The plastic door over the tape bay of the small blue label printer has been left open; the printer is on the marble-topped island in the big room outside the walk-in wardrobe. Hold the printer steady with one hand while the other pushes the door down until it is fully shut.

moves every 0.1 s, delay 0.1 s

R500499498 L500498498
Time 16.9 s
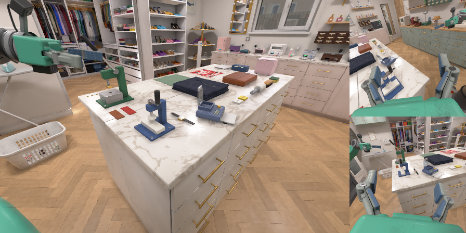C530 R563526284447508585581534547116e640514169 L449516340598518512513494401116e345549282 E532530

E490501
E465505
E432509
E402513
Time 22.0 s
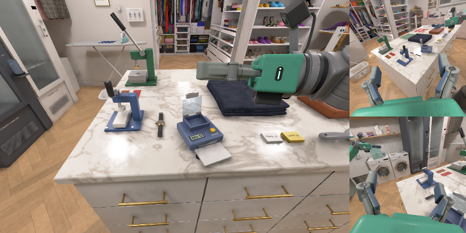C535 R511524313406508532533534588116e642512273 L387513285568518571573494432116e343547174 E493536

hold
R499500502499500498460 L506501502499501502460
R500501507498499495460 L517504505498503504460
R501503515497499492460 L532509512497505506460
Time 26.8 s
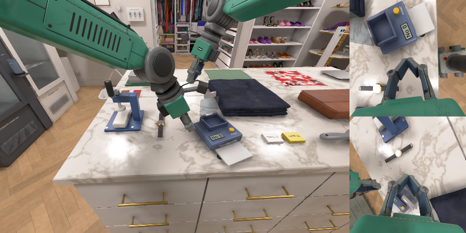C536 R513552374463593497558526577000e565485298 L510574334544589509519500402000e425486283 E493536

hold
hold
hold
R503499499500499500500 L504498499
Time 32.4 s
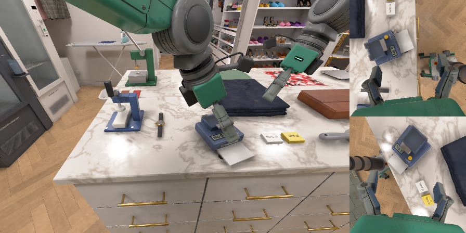C536 R566551342463593495556526579114e605469267 L524555317544589509521499402114e434473270 E493536

L499499499
hold
hold
hold
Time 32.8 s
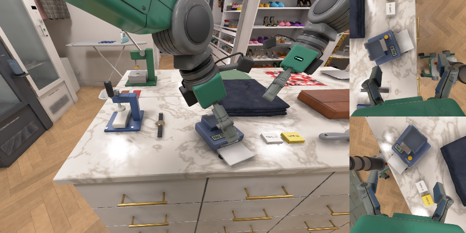C536 R566551342463593495556526579114e605469267 L524555317544589509521499402114e434473270 E493536

hold
hold
hold
hold
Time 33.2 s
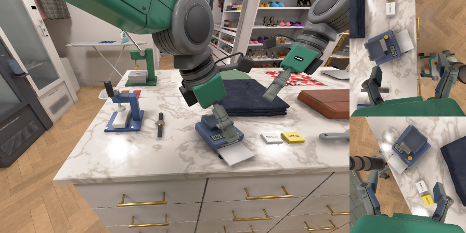C536 R566551342463593495556526579114e605469267 L524555317544589509521499402114e434473270 E493536

done
